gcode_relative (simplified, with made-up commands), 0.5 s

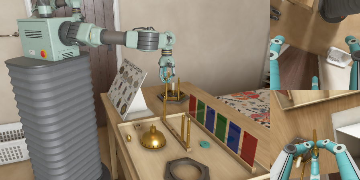R 377 -537 968, 0 0 -100, -14 99 0, 6, tips 0 -10 146, 11 6 146, -10 6 146. L 410 189 1204, 0 0 -100, -98 -22 0, 142, tips 0 82 147, 71 -41 147, -71 -41 147. Base. Camera -714 -1067 1371, 77 53 -35, 56 -83 -4

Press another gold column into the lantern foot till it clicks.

T1 G91 G1 X91.4 Y65.2 Z-0.8 A0.0 B0.0 C0.0 S11.3
T2 G91 G1 X0.3 Y0.1 Z-0.1
